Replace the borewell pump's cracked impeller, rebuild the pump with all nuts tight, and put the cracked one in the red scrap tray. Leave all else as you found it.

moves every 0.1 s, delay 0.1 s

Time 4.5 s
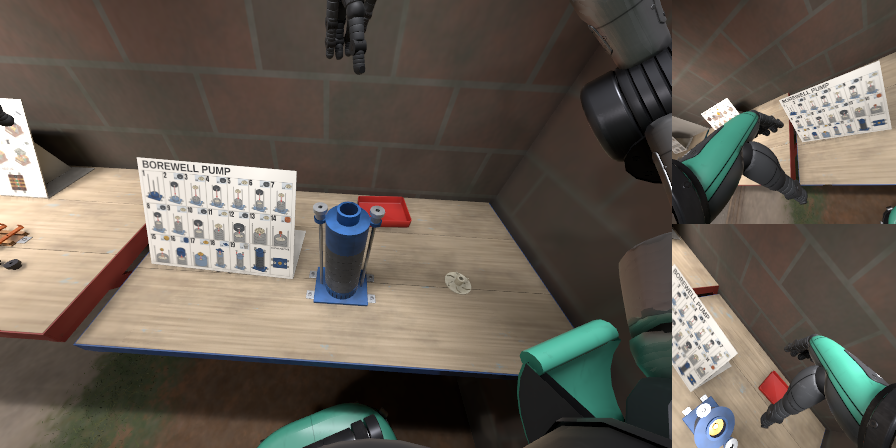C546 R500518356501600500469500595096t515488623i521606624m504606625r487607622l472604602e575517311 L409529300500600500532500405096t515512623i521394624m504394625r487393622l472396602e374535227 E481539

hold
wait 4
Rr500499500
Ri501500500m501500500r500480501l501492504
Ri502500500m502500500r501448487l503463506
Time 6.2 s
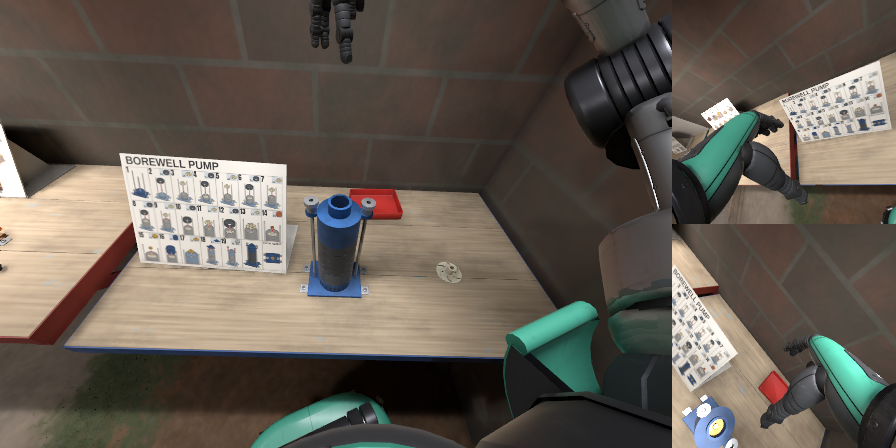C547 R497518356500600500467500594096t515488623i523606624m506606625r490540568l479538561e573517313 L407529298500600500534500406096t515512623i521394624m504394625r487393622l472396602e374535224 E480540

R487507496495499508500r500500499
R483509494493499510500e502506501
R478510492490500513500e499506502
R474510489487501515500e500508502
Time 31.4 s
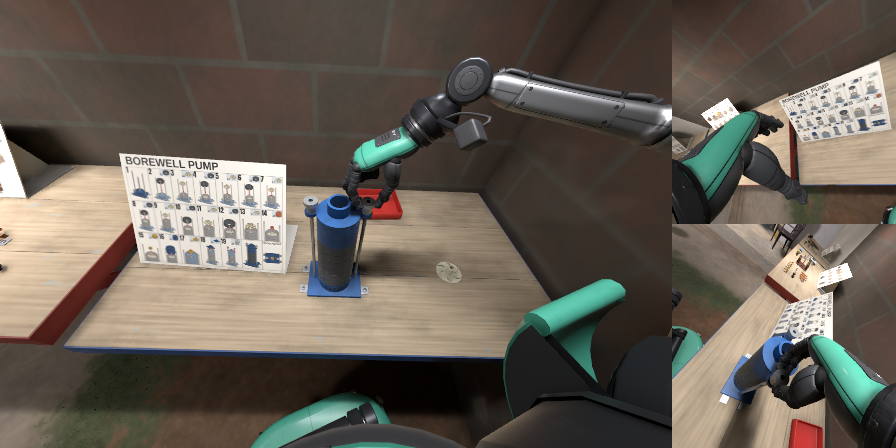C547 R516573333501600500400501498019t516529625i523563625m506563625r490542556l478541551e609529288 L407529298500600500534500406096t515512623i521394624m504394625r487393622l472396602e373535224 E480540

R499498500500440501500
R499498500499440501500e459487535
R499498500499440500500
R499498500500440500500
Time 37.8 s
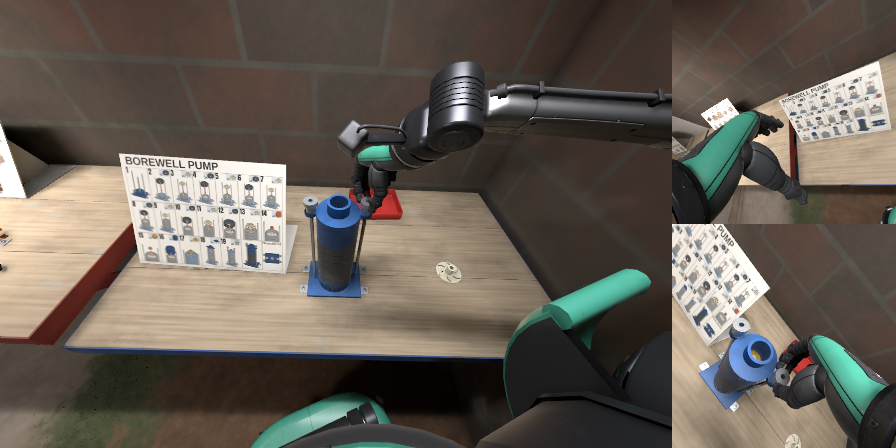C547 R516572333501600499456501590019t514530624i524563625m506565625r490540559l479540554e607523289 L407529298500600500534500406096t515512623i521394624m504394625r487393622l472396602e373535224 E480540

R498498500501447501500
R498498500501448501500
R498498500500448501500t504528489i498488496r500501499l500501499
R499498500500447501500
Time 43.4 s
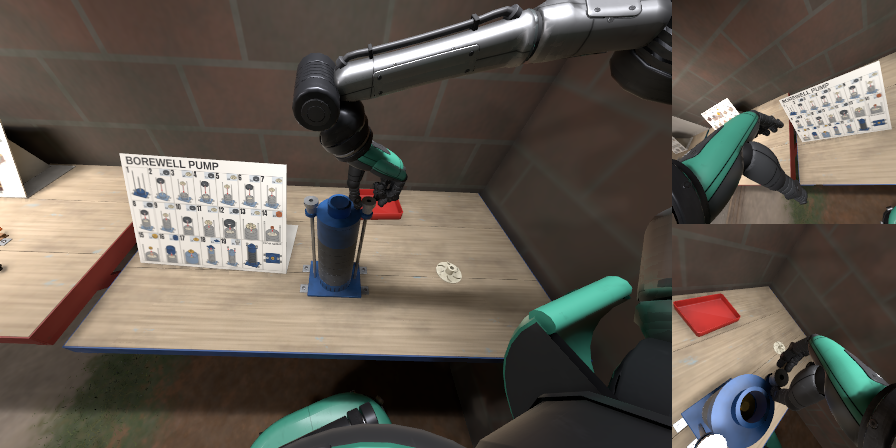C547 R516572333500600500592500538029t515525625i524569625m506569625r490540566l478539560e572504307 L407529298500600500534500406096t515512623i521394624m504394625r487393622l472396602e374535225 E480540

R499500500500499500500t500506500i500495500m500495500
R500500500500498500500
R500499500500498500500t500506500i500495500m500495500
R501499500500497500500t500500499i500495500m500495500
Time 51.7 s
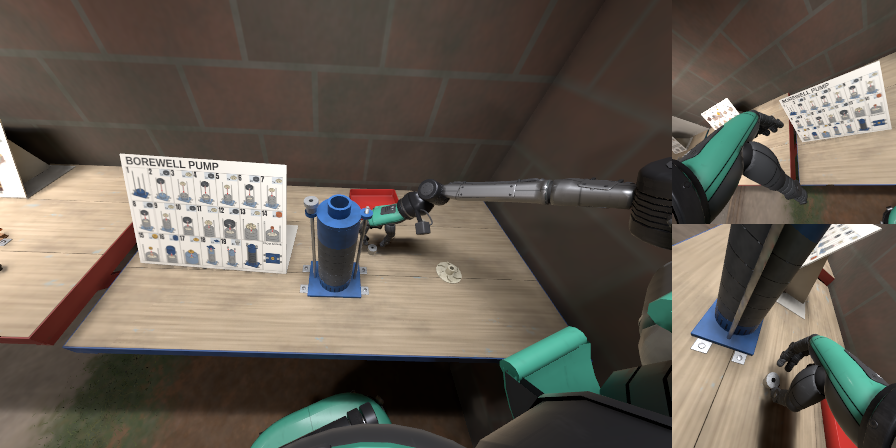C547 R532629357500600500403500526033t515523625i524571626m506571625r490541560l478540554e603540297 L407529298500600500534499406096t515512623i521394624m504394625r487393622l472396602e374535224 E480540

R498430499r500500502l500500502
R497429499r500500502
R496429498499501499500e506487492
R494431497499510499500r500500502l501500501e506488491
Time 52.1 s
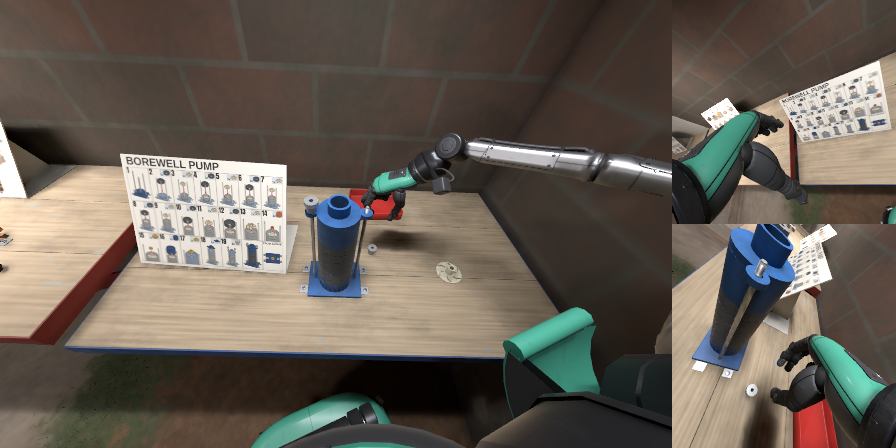C547 R532601357500600500404500526033t515522625i524571626m506571625r490541564l478540558e608535290 L407529298500600500534500406096t515512623i521394624m504394625r487393622l472396602e374535225 E480540

R493435496499522499500e506490490
R493448495499535499500l501500501e505494490
R492459495500543499500l500499501e502493493
R490467494500548499500
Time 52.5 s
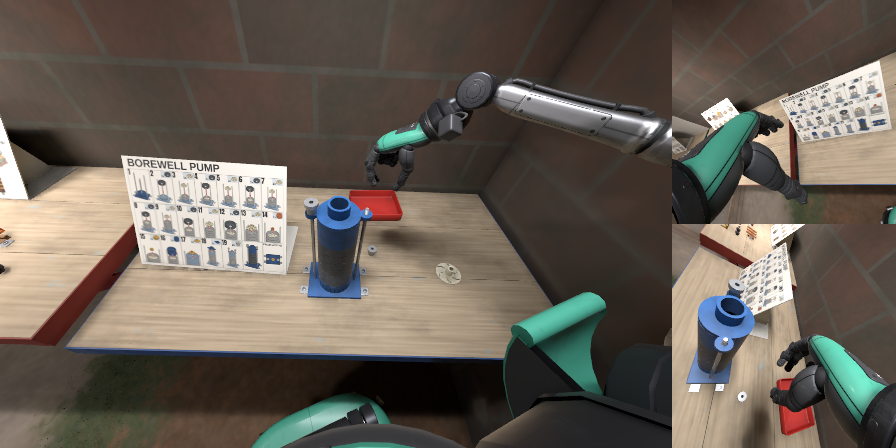C547 R529573356501600500420501560033t515522625i524571626m506571625r490541566l479540559e611531286 L407530299500600500534500406096t515512623i521394624m504394625r487393622l472396602e374536225 E480540

R486469493500550499500
R481473491500551500500
R474484487500552499500e465461530
R469494483499553499500e450455535
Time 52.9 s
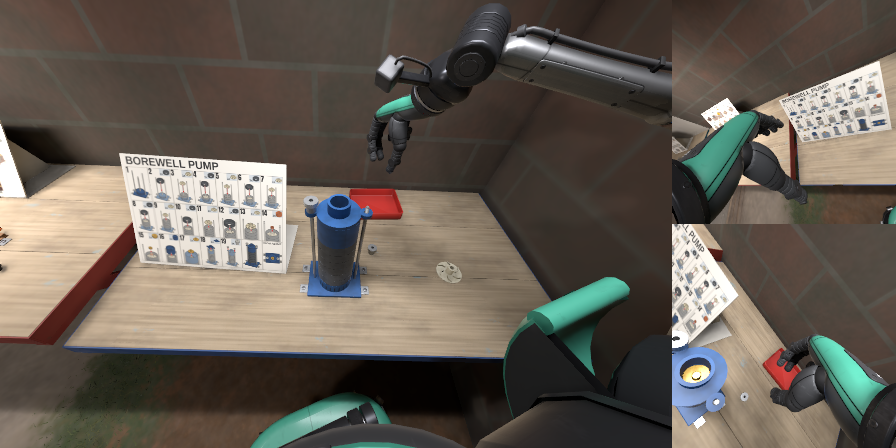C547 R524561353500600500470500595033t515522625i524571626m506571625r490541566l478539560e607524290 L407529298500600500534500406096t515512623i521394624m504394625r487393622l472396602e374535225 E480540

R465500482500555498500e434454537
R463503481500557498500e421462535
R462504480499558498500e413460523
R462506479499558499500e411462509
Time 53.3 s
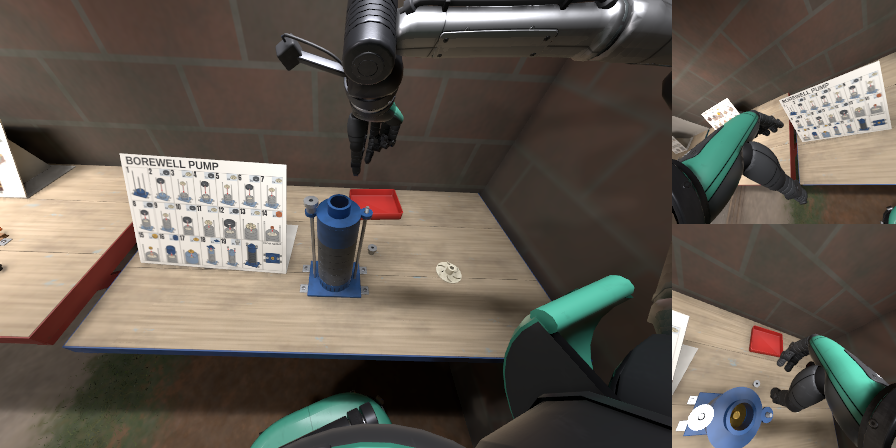C547 R510559346499600500546500589033t515522625i524571626m506571625r490541566l478539560e582507304 L407529298500600500534500406096t515512623i521394624m504394625r487393622l472396602e374535225 E480540

R463506479499558498500e412465496
R466511479499558498500e420480492
R471516483499555499500e435496494
R478522488499547500500e455510501
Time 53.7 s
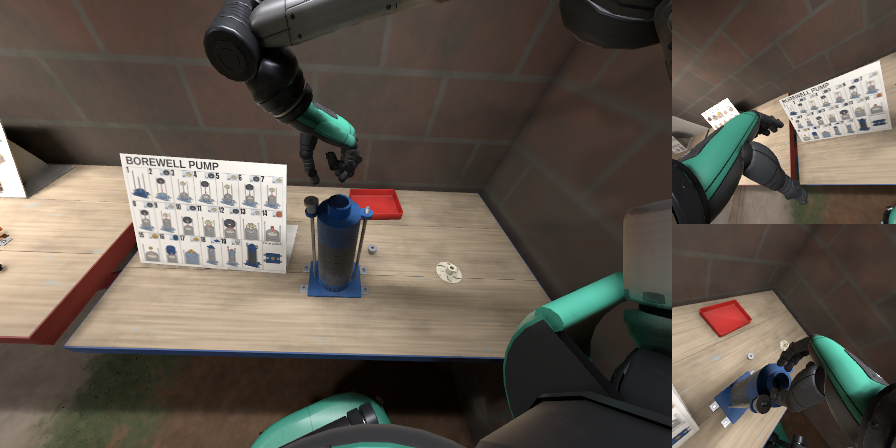C547 R493563337501600501599499516033t515522625i524571626m506571625r490541566l478539560e541494305 L407529298500600500534500406096t515512623i521394624m504394625r487393622l472396602e374535225 E480540

R488523494499529500500e476513504
R496520497e490508503
R500514499e496503501
R500507499
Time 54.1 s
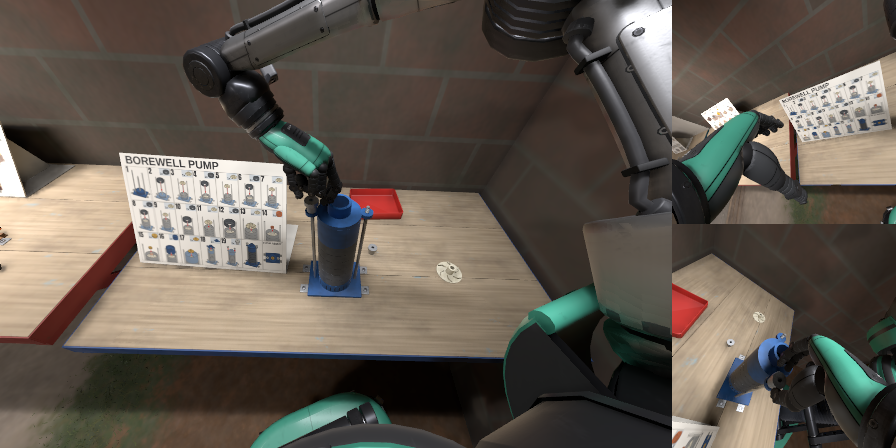C547 R489571334501600500598499482033t515522625i524571626m506571625r490541566l478539560e535497305 L407529298500600500534499406096t515512623i521394624m504394625r487393622l472396602e374535224 E480540

hold
Ri500502500m500502500
R500502500500500501500
Ri500503500m501502501
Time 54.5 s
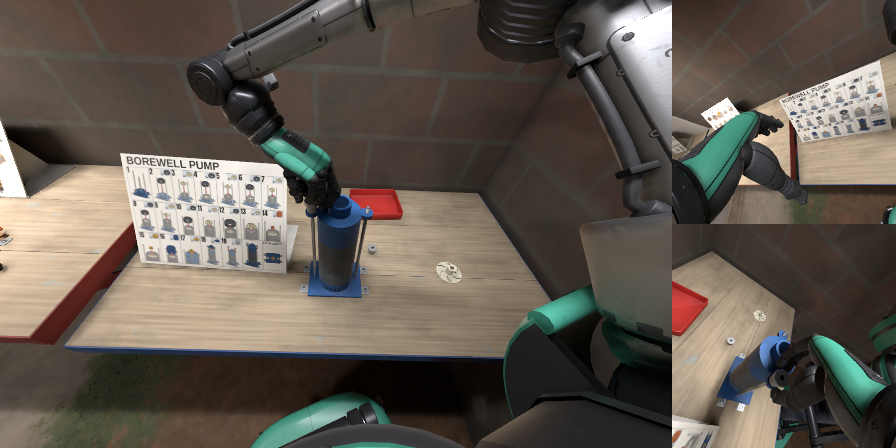C547 R488573334501600500598499482032t515522625i524569625m506569625r490541566l478539560e534498306 L407529298500600500534500406096t515512623i521394624m504394625r487393622l472396602e374535225 E480540

Rm501502501
Rt500505500i500498501m501499501
R501502500500499501500t500507499i500492500m500496500
R501502500499498501500t500506500i500495500m500495500
R500501500499497501500t500502500i500494500m500495500
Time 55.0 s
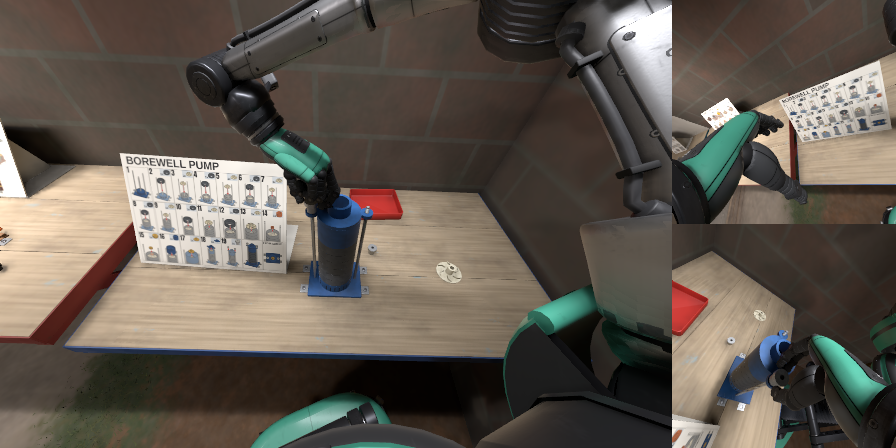C547 R488573334501600500598499482026t515526625i524567626m506568625r490541566l478539560e534497306 L407529298500600500534500406096t515512623i521394624m504394625r487393622l472396602e374535225 E480540

R499502500500496500500t501500500m500495500
R500502500500491500500t500502499i500499500m500501500
R500502500500481501500t501514496i499495498m500496498r500500498l501501499
R500502501500464501500t501524492i498490496m500492496r500500497l501500497e512489495
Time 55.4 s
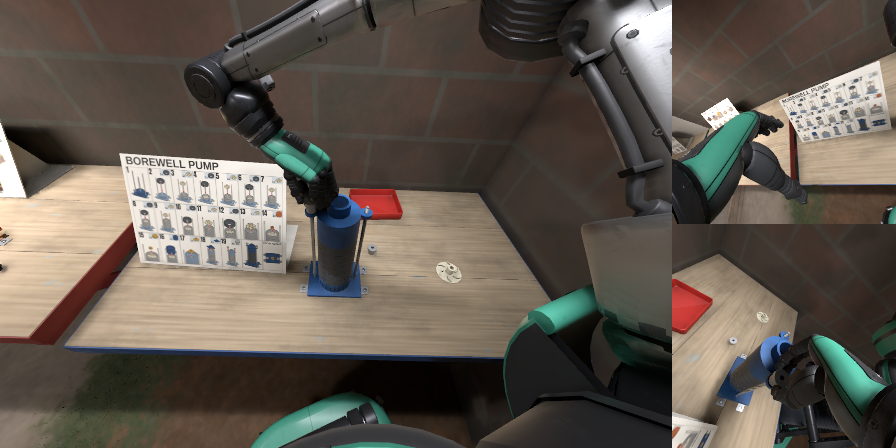C547 R488573334501600500599499489023t515526625i524563626m506564625r490541566l478539560e534497306 L407529298500600500534500406096t515512623i521394624m504394625r487393622l472396602e374535225 E480540

R500502501500448501500t502530489i498486494m500489495r500500497l501500497
R501502501499440501500t501528490i498486495r500500497l501500497e531484493
R501502501499438502500r500500497
R501502500499438502500t500528490r500500497l500500498e548492495
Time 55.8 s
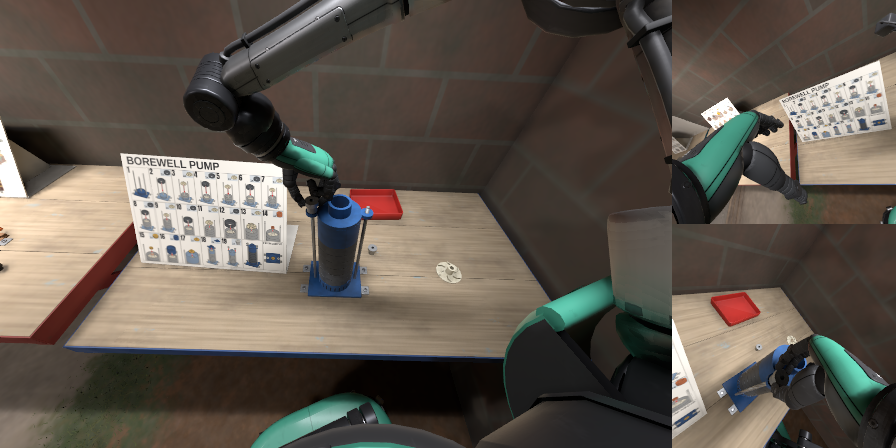C547 R488573334501600500580500560019t517529624i524561625m506563624r490540562l479539556e546491303 L407529298501600500534500406096t515512623i521394624m504394625r487393622l472396602e374535225 E480540

R501501499499438501500i498489496r500500497l500500498
R501501499500438501500e564518504
R501501499500438501500t500528489r500501497l500501498
R500501499499437501500e567539502
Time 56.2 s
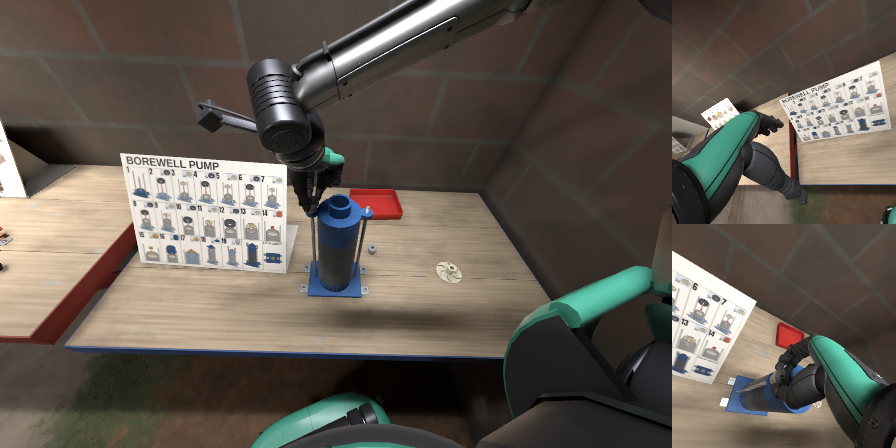C547 R488573334500600499516501599018t516529624i524562625m506564624r490540560l479539554e564493303 L407529298501600500534500406096t515512623i521394624m504394625r487393622l472396602e374535225 E480540

R500501499500439501500
R500501500500445502500t499527490i497488496r500501498l500501499
R500500500500451502500
R500500500500453502500
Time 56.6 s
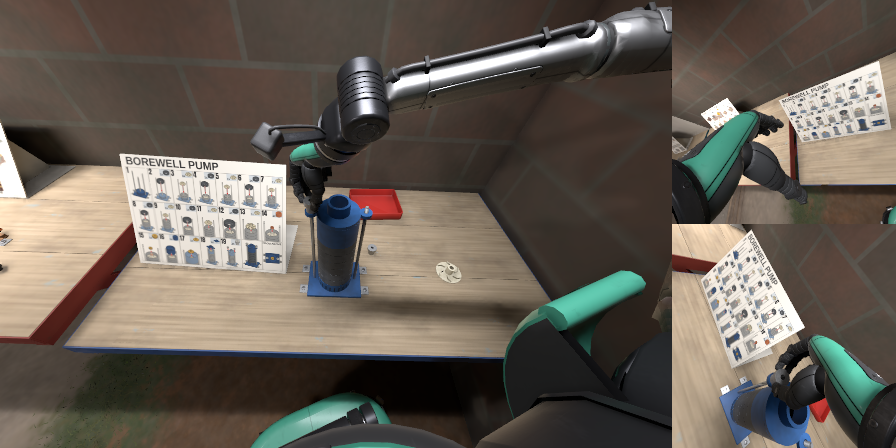C547 R488573334501600499437501578018t516529624i524562625m506564624r490541557l478540552e586507302 L407529298500600500534500406096t515512623i521394624m504394625r487393622l472396602e373535225 E480540

R499500501500454502500r499501499l500501499e512532505
R499500502500454502500e502538512
R499499502500451501500e494543517 Le500500500
R500499503500447501500e482537520
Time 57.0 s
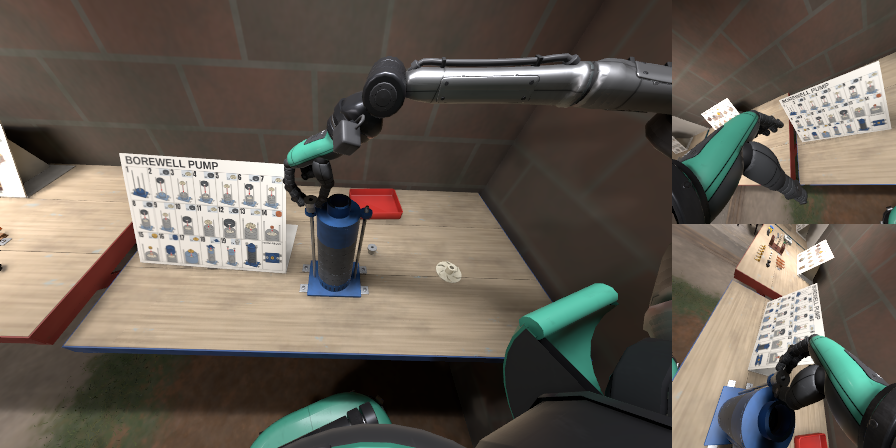C547 R488573334501600500403501523019t514529624i523561625m506564624r490542556l478542551e591519304 L407529298500600500534500406096t515512623i521394624m504394625r487393622l472396602e373535225 E480540

R499499503500443502500
R499499503499441502500
R499499503499439501500
R498499503500438501500e445503520
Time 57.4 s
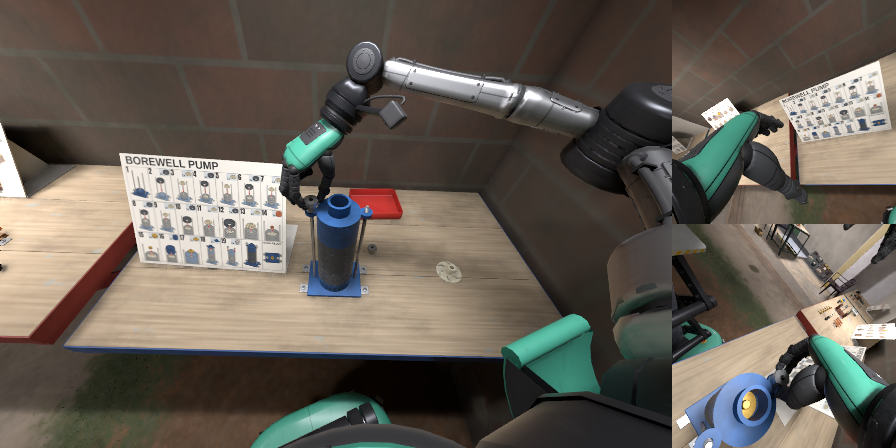C547 R489573334501600500415501448019t515529624i523562625m506564624r489543556l478542551e581531312 L407529298500600500534500406096t515512623i521394624m504394625r487393622l472396602e374535225 E480540

R497499502500438501500e443495515
R497499502500438501500
R497499502499438501500t499526490i498486495m499488496r500501500e446488505
R497500501499438500500e451475499
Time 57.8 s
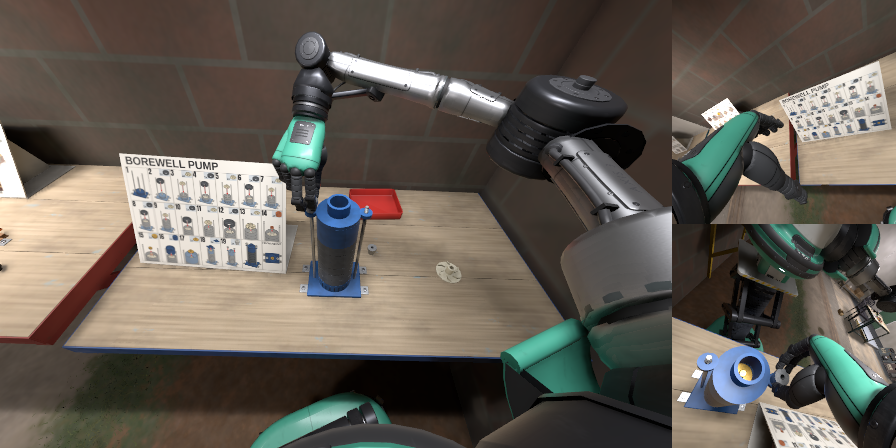C547 R489573334500600500497500400019t516530624i523563625m506565624r489543556l478542551e554530319 L407529298500600500534500406096t515512623i521394624m504394625r487393622l472396602e373535225 E480540

R497500500500439500500e458458492
R498500500500439500500m500486495e465453486
R498500500500452500500e475464487
R499500499500474500500
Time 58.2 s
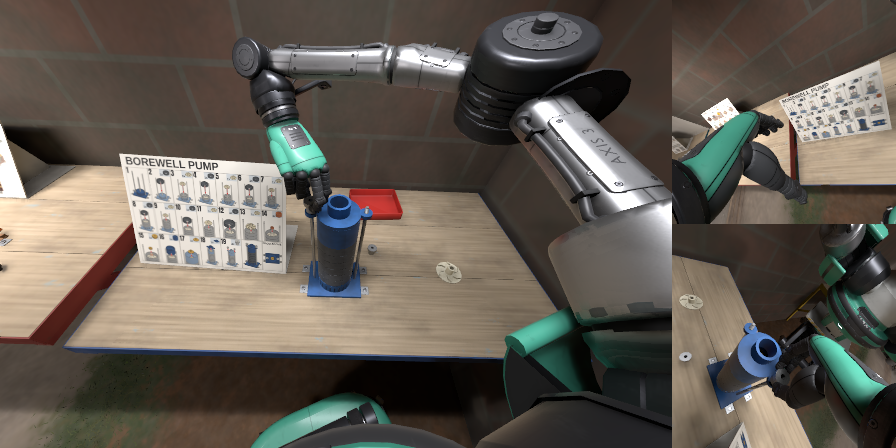C547 R488573334500600500566500425018t515530624i524563625m505565625r490543556l478542551e543517316 L407529298500600500534500406096t515512623i521394624m504394625r487393622l472396602e374535224 E480540

hold
hold
R499500499
Rt499513496i499493498m500493497
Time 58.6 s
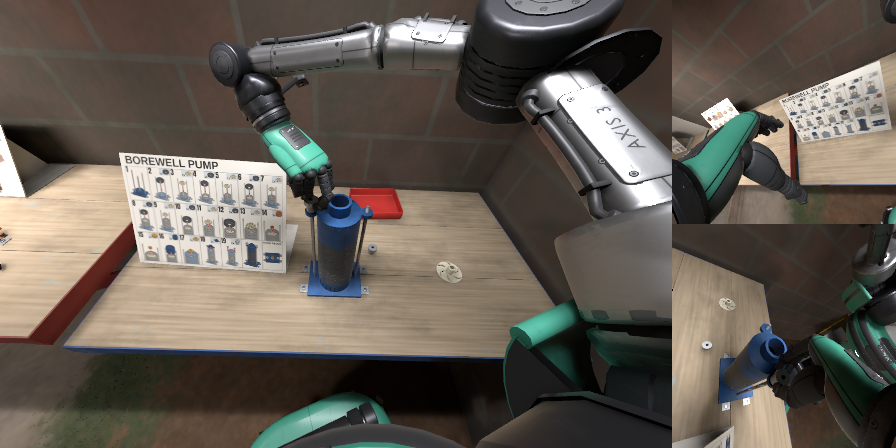C547 R488573334500600500582500442018t515530624i524562625m506565625r490543556l478542551e540512314 L407529298500600500534500406096t515512623i521394624m504394625r487393622l472396602e374535224 E480540

R499499498500501500500t501500500i500500501m500499500
R499499498500508500500t500499500i500501500m500501500
R499498499500519500500t500499500i500501500m500502500
R500499499500532500500t499499500i499501499m500502500e510503502
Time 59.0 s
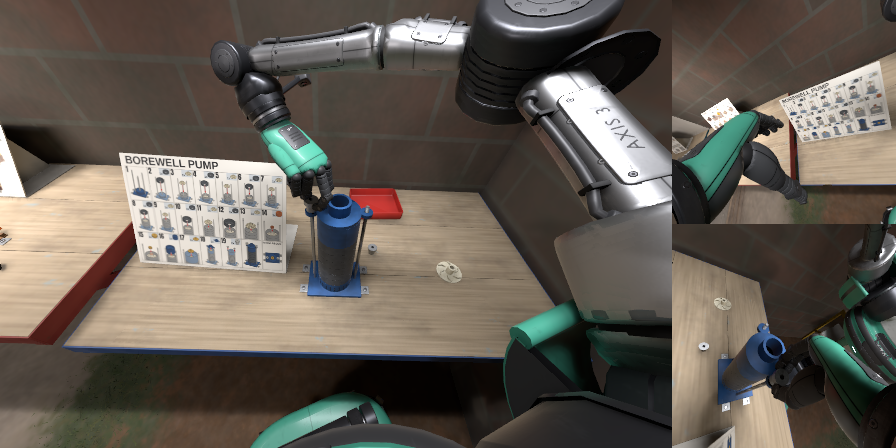C547 R488572334500600500577500436023t515528624i524565626m506567625r490543556l478542551e541512315 L407529298500600500534500406096t515512623i521394624m504394625r487393622l472396602e374535225 E480540

R500499500500546500500t500498500i499502500m500503500
R500499500500555500500t500497499i499503499m500502500e528501502
R501499500500558500500
R501499499500558500500t500499500e549511501
